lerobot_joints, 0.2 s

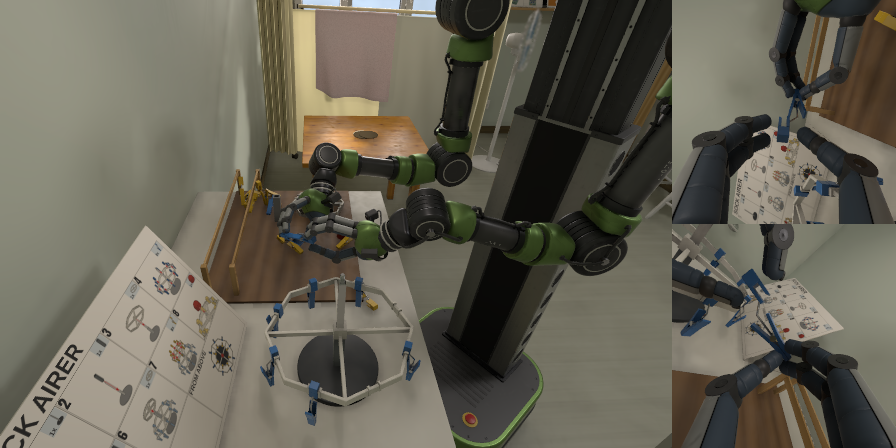R joints 30 -10 111 52 -85 -29, 548 -266 160, 94 34 -7, 24 -51 83, 0, tips 0 -10 145, 12 9 147, -12 1 144. L joints -36 4 105 14 -68 -10, 535 -183 184, 65 -75 -13, -17 2 -98, 28, tips 0 23 145, 12 -22 146, -12 -22 147. Torso joints 640. Base. Camera 899 302 662, -53 -61 -58, -77 64 3
{"right_j1.pos": 29.6, "right_j2.pos": -10.2, "right_j3.pos": 111.2, "right_j4.pos": 52.2, "right_j5.pos": -84.8, "right_j6.pos": -29.4, "right_grip.pos": 0, "right_thumb_x.pos": 0.0, "right_thumb_y.pos": -10.0, "right_thumb_z.pos": 144.7, "right_index_x.pos": 11.5, "right_index_y.pos": 9.0, "right_index_z.pos": 146.7, "right_middle_x.pos": -11.5, "right_middle_y.pos": 1.2, "right_middle_z.pos": 143.8, "left_j1.pos": -36.5, "left_j2.pos": 3.7, "left_j3.pos": 104.8, "left_j4.pos": 14.0, "left_j5.pos": -67.6, "left_j6.pos": -9.7, "left_grip.pos": 22, "left_thumb_x.pos": 0.0, "left_thumb_y.pos": 23.0, "left_thumb_z.pos": 145.2, "left_index_x.pos": 11.5, "left_index_y.pos": -22.0, "left_index_z.pos": 146.5, "left_middle_x.pos": -11.5, "left_middle_y.pos": -21.6, "left_middle_z.pos": 146.5, "t1.pos": 639.8, "forward.pos": 0.0, "left.pos": 0.0, "turn_left.pos": 0.0}

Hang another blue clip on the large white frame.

{"right_j1.pos": 29.6, "right_j2.pos": -10.2, "right_j3.pos": 111.1, "right_j4.pos": 52.2, "right_j5.pos": -84.8, "right_j6.pos": -29.4, "right_grip.pos": 0, "right_thumb_x.pos": 0.0, "right_thumb_y.pos": -4.7, "right_thumb_z.pos": 142.6, "right_index_x.pos": 11.5, "right_index_y.pos": -2.1, "right_index_z.pos": 141.7, "right_middle_x.pos": -11.5, "right_middle_y.pos": 1.0, "right_middle_z.pos": 144.1, "left_j1.pos": -36.5, "left_j2.pos": 3.9, "left_j3.pos": 104.6, "left_j4.pos": 14.0, "left_j5.pos": -67.6, "left_j6.pos": -9.7, "left_grip.pos": 22, "left_thumb_x.pos": 0.0, "left_thumb_y.pos": 23.0, "left_thumb_z.pos": 145.2, "left_index_x.pos": 11.5, "left_index_y.pos": -22.1, "left_index_z.pos": 146.4, "left_middle_x.pos": -11.5, "left_middle_y.pos": -21.7, "left_middle_z.pos": 146.5, "t1.pos": 639.8, "forward.pos": 0.0, "left.pos": 0.0, "turn_left.pos": 0.0}
